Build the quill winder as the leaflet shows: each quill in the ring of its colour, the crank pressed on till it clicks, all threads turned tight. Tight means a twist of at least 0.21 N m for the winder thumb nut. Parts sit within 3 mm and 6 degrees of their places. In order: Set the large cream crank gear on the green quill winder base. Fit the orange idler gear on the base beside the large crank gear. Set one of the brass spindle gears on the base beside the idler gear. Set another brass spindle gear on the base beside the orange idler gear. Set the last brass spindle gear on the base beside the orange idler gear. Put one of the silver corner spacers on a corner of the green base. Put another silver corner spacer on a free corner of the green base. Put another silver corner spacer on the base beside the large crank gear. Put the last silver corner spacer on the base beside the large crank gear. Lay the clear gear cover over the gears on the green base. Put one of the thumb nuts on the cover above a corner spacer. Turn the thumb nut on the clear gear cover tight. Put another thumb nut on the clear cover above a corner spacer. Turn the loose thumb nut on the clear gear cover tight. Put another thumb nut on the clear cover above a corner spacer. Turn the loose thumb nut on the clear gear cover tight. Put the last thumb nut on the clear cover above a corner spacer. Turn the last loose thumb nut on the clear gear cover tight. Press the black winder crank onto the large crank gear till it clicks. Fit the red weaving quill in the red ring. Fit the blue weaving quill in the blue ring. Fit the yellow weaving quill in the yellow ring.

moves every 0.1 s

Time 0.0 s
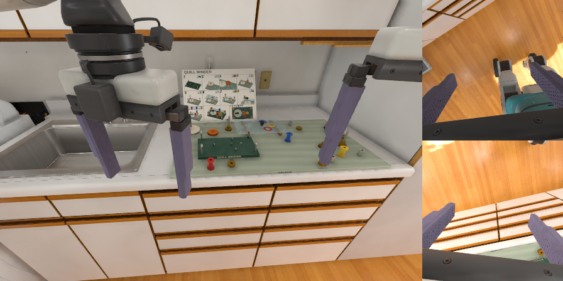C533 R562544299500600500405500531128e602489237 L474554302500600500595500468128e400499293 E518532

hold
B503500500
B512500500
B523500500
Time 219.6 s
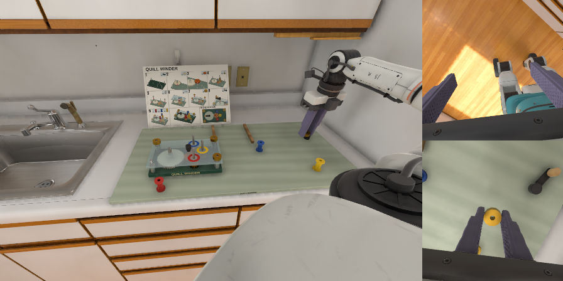C535 R590590390496599513594500534029e610532309 L422555231500600500563500577128e404499158 E449535

R453483489504482503500e502501497
R452484490503482502500e499501502
R452486490503483502500e497503506
R451488489502483503500
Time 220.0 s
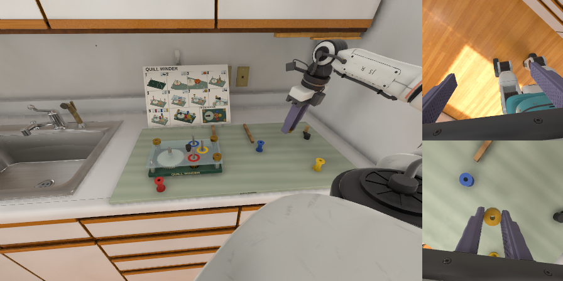C535 R569583386489598517582499557029e610532309 L422555230500600500563500577128e404499158 E449535

R450489489502482503500
R450490489501482502500
R450491489501482502500
R450492489501483502500
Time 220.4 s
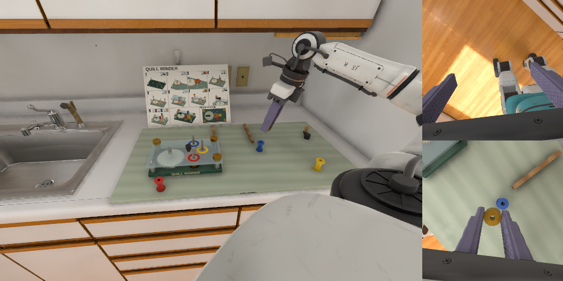C535 R547579381482597515563500577029e606533315 L422555230500600500563500577128e404499158 E449535

R450493488501483502500
R449494488500482502500
R449495488500482502500
R450497488500482501500
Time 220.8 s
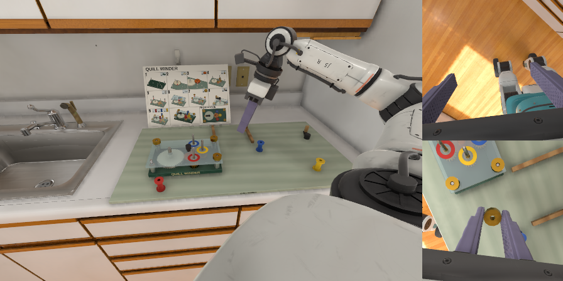C535 R528576377477597511543500590029e597536326 L422555230500600500563500577128e404499158 E449535

R451498488500482500500
R451500488500483499500
R452502488500483498500
R452503488500482498500e458507525
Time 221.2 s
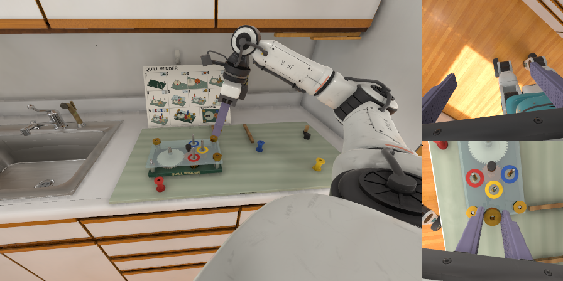C535 R503576371476597503514500599029e581541339 L422555230500600500563500577128e404499158 E449535

R453505488500482497500e456505522
R455507488500483496500e452504519
R456509488500484495500e452505515
R457510488501484494500
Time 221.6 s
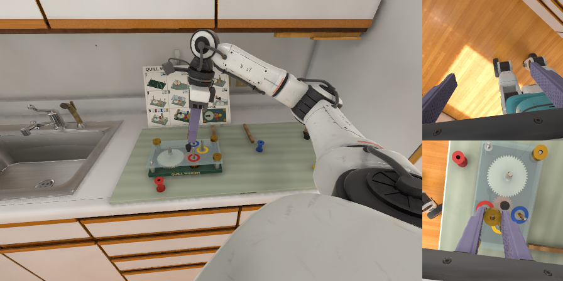C535 R485579366481598498490501600029e561543348 L422555230500600500563500577128e404499158 E449535

R458512488502484494500
R459514488503484493500e452498504
R461516489503484493500e452493501
R465515492503486494500
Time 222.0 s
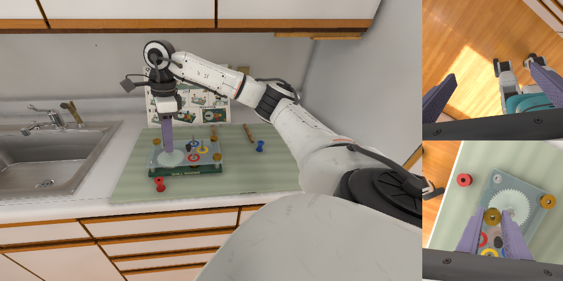C535 R465585361495600497463501593029e538542350 L422555230500600500563500577128e404499158 E449535

R473514493503490495500
R483511496502494497500
R493506498501497500500
R499503500
